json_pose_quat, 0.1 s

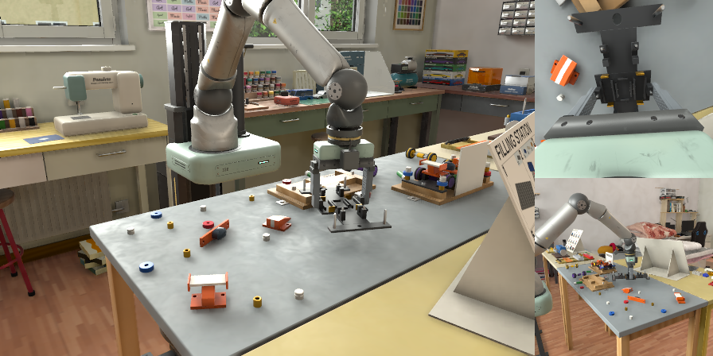R 617 -26 62, 0 0 -100, 42 91 0, 97. Camera 1189 -623 373, -77 56 -31, 58 81 0
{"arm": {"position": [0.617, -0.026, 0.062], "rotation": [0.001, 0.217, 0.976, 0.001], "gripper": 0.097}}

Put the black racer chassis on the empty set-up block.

{"arm": {"position": [0.602, -0.015, 0.066], "rotation": [0.000, 0.140, 0.990, 0.001], "gripper": 0.091}}
